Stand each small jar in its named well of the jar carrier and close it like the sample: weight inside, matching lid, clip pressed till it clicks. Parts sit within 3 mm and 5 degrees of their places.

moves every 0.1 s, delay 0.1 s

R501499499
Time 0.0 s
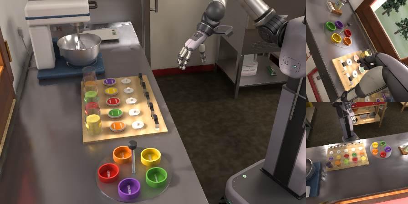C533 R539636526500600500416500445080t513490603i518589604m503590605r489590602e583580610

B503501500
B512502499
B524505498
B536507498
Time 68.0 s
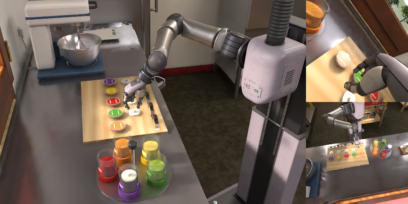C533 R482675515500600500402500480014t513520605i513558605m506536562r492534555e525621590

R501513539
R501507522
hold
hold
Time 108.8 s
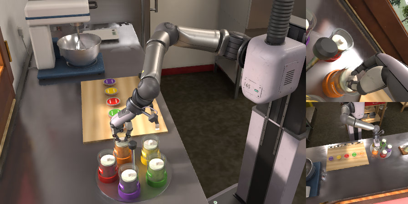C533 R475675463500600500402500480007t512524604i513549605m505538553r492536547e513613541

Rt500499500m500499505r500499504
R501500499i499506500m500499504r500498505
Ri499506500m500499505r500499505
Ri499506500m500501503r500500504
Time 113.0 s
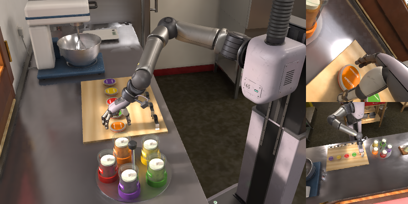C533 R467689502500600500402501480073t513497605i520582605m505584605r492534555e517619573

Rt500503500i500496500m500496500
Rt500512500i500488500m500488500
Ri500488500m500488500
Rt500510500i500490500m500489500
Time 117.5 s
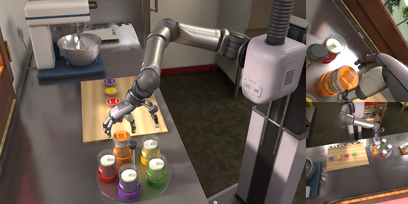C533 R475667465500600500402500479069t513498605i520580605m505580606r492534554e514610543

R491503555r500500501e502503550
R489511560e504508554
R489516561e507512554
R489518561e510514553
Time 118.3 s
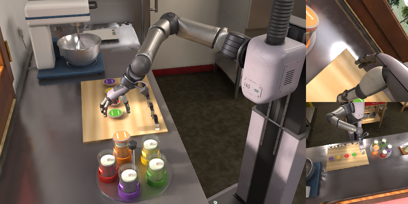C533 R467674503500600500402500479073t513496605i520581605m505582605r492534556e518615575

R491517554
R492515546
R495510530
hold
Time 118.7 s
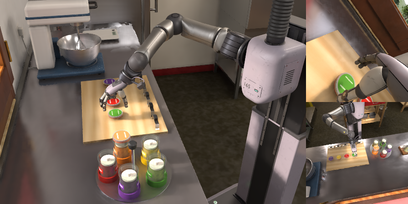C533 R463680521500600500402500479073t513496605i520581605m505582605r492534556e525620588

hold
hold
hold
R502509500
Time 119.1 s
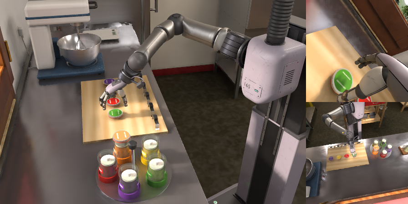C533 R463681523500600500402500479073t513496605i520581605m505582605r492534556e526622591

R502519500
R502524499
R502521499
R501513499
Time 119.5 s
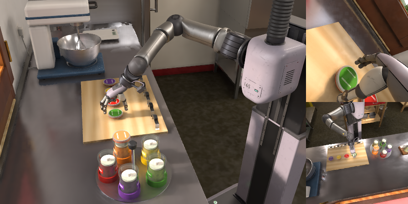C533 R463687523500600500402500479073t513496605i520581605m505582605r492534556e526622590

hold
hold
Rt500504500i500496500m500496500
Rt500511500i500488500m500488500
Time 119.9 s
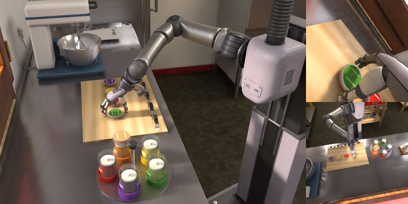C533 R463689523500600500402500479073t513496605i520581605m505582605r492534556e525623590

Rt500511500
Rt500510500i500491500m500490500
Rt500499500i499500500m500499500
Rt500511500i499495500m500495499r500500499
Rt501523498i499490499m500490498r500500497
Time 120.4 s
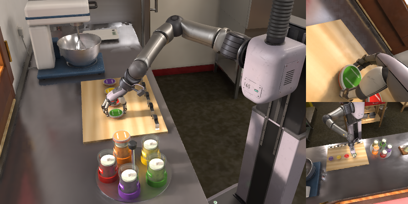C533 R463689523500600500402500479056t513503605i520572606m505572606r492534556e525623589

Rt502532495i499485499m500486497
R502497498
R506488490t502531494i498484498m500484496r500500498
R511476478r500500498
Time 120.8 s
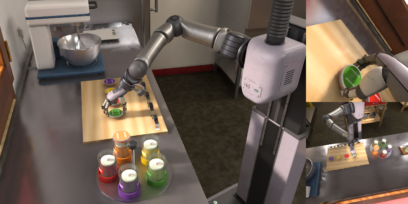C533 R463689523500600500402500479052t513506605i520571606m505572605r492534553e525623589

R517469464r500500498e491490485
R523467452e487488478
R526467445r500500498e484484469
R528469442
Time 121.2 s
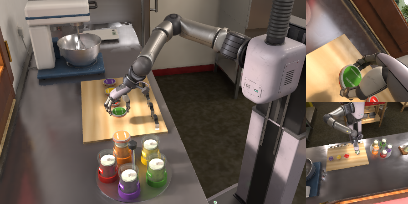C533 R469679511500600500402500479052t513506605i520570605m505571605r492534550e523620585

R528469441
R529471441r500501498
R529471441
R529471441e491481451
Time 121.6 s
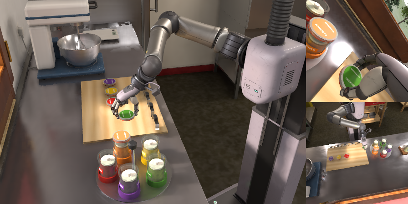C533 R478670492500600500402500479052t513506605i520570605m505571605r492535548e517613572

R529472441e494483449
R529473441t501531494r500501499e497484446
R529476440e501485444
R530478439e505486442
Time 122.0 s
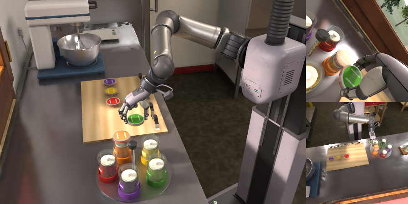C533 R487661472500600500402500480052t513506605i520570605m505571605r492536547e515606555

R531482438e508490440
R531487437e512494439
R530500439e513503439
R528513443499500500500
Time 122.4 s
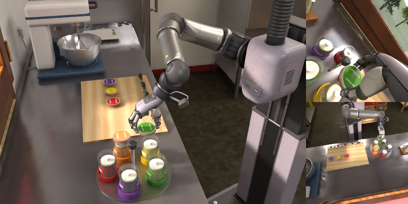C533 R497655451500600500402500479052t512506605i520570605m505571605r492536547e518603535

R522527458
R515534473
R507527488
R503514495
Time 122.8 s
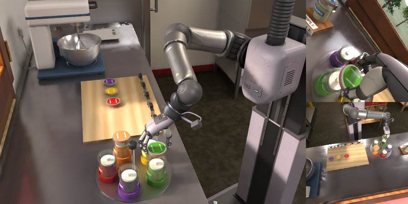C533 R504664438500600500402500480052t512506605i520570605m505571605r492536547e522606519

hold
R501500500500500500500
hold
hold
R501502500
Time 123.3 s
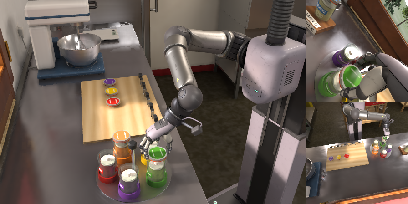C533 R504667437500600500402500480052t512506605i520570605m505571605r492536547e522608517

R501505500
R501510500
R501512500
R501509500
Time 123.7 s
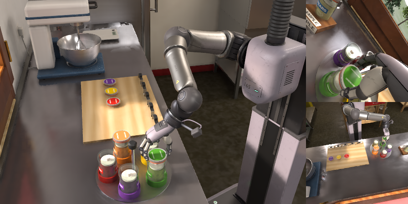C533 R504669437500600500402500480052t512506605i520570605m505571605r492536547e522609517

hold
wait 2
R501500500t501516499i500492500m500492499
Rt500499500i500499500m500499500
Rt500499500i500502500m500501500
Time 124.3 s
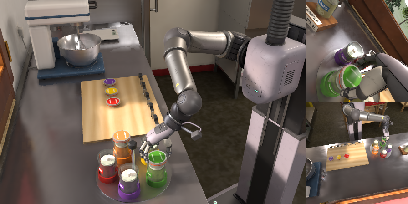C533 R504671437500600500402500480054t512505605i520571606m505572605r492536547e522609517

Rt500498500i499503500m500503500
Rt500498500i500504500m500504500
Rt500496500i500505500m500505500r500499502
Rt500497500i500504500r500499504
Rt500499500r500499504
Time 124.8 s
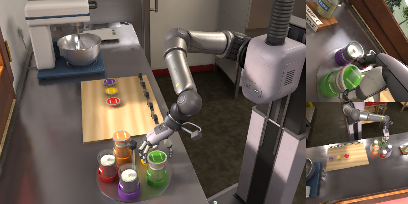C533 R504671437500600500402500480063t512500605i520576606m505577605r492535548e522610516

R501490501r500499505e499499502
R501474502r500499505e500492505
R497461511t500497500i500505500m500504500
R491457525
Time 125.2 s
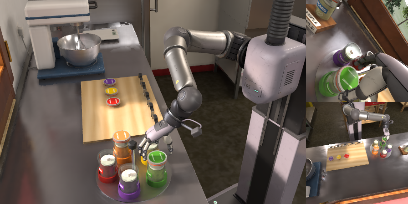C533 R504666437500600500402500479065t512500605i520578606m505578605r492534554e522609517

R484465540r500500501
R479481552e487490552
R477496559e486499558
R476507561e488505560
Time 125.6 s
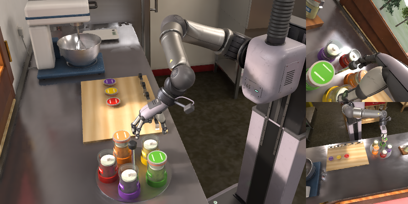C533 R498656451500600500402500479072t512497605i520582606m506582605r492534555e519603529

R476513561e492508560
R476515561e496510559
R476516561e499514558
R476516561
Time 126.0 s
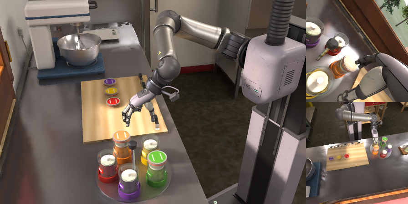C533 R489660471500600499402500479072t512497605i520582606m506582605r492534555e515605550

R477516561
R477516561
R477516560
R476516560
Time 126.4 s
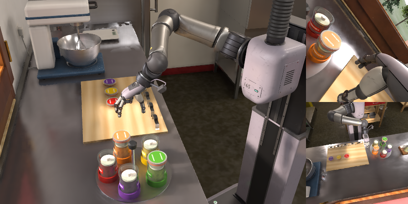C533 R481666492500600499402500479072t512497605i520582606m506582605r492534555e517610569

R476517561e519523546
R476516561e522525545
R476516561
R476516561
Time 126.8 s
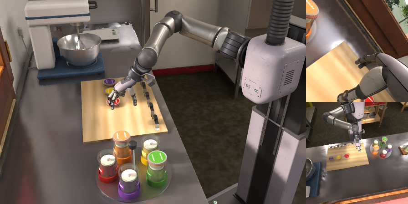C533 R472672512500600499402500479072t512497605i520582606m506582605r492534555e523617585

R476516561
R476516561
R477515557
R480513551
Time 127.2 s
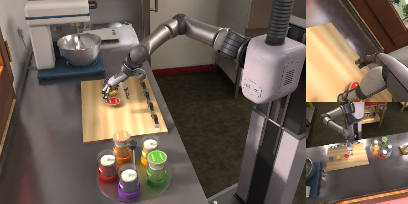C533 R464677533500600500402500479072t512497605i520582606m506582605r492534555e531624597

R485510538501501501500
R492506522
hold
hold
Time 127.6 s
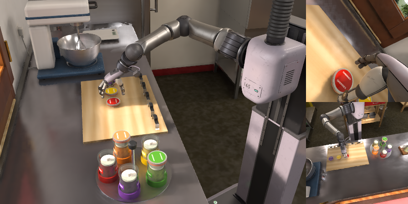C533 R458681545500600500402500480072t512497605i520582606m506582605r492534555e536627601

R501499499500500500500
R501499499
hold
R500501499
R501510498
R501519498
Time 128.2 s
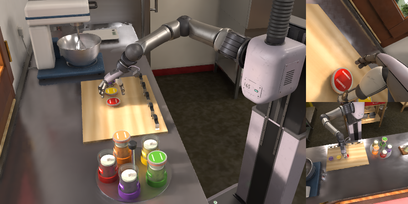C533 R458681545500600500402500480072t512497605i520582606m506582605r492534555e536627602

R501523498
R501521499
R501513499
hold
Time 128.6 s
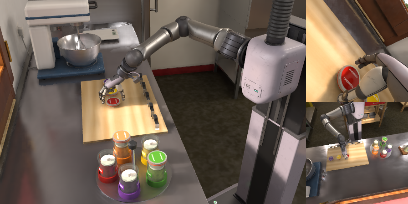C533 R458688545500600500402500480072t512497605i520582606m506582605r492534555e535628601

R501502499
Rt500504500i500497500m500496500
Rt500511500i500489500m500488500
Rt500511500i500489500m500488500
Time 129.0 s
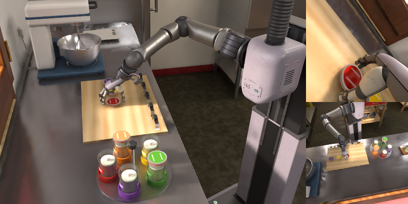C533 R459689544500600500402500480068t512499605i520580606m505579605r492534555e535628600

Rt500510500i500490500m500493500
Rt500503500i500501500m500498500
Rt501515499i499497500m500493499r500500498
Rt502527497i499491500m500487498
Rt502529495i499488499m499485497r500500497
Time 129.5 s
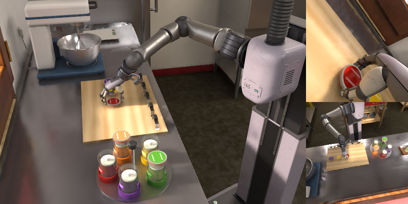C533 R459689544500600500402500480054t513506605i520573606m505573605r492534554e534628600

R501497498t502530494i499485498m499482496
R501488488t501530494r500500498
R502478475m500482496r500500498
R503472457i499486499r500500498
R504471444
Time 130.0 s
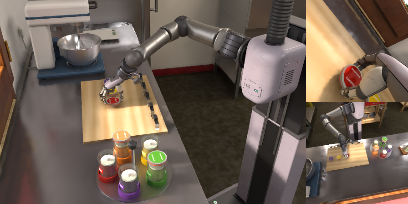C533 R459686541500600500402500480052t513507605i520572605m505572605r492534551e533627599

R504472435r500500498
R505474432e471480459
R505476431
R506477431r500501498
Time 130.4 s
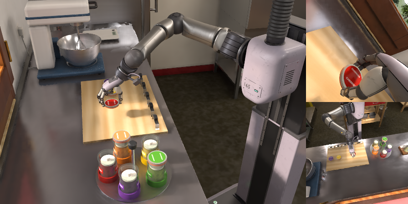C533 R460677522500600500402500480052t513507605i520572605m505572605r492534549e525620588

R505477431
R505476431
R505477431e485485443
R506477430t501530494r500501500e488488440
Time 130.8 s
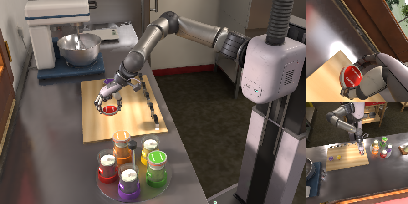C533 R461670499500600500402500480052t513507605i520572605m505572605r492535547e517613571

R506479430e492491439
R506481430e496494437
R506483429
R506486429
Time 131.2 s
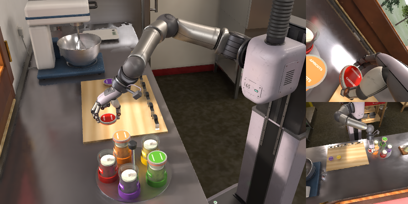C533 R463663476500600500402500480052t512507605i520572605m505572605r492536547e514609551

R506492429
R506500431
R506512443
R505521459499499501500
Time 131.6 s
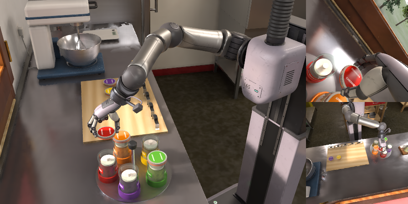C533 R464660452500600501402501480052t512507605i520572605m505572605r492536547e517610527

R503519477
hold
hold
R501500500
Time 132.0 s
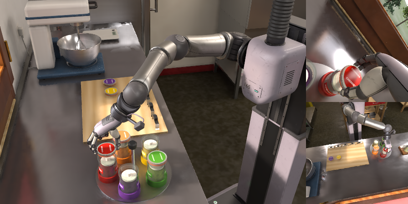C533 R465666441500600500402500479052t512507605i520572605m505572605r492536547e521615515

hold
hold
hold
R501502500
R502505500
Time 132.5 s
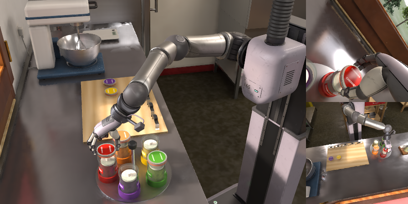C533 R465667441500600500402500479052t512507605i520572605m505572605r492536547e521615515

R502509500e498508499
R502511500
R501509500
R501504500500500500500
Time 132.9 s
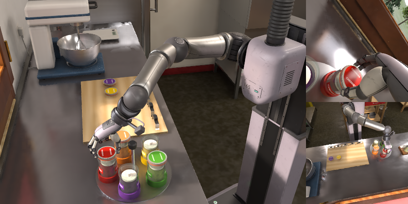C533 R465670441500600500402500479052t512507605i520572605m505572605r492536547e520617515

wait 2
Rt500523497i499489500m501487498
Rt500508500i500496500m500495500
Rt500499500i500501500m500501500
Rt500498500i500502500m499502500
Rt500497500i500503500m500503500
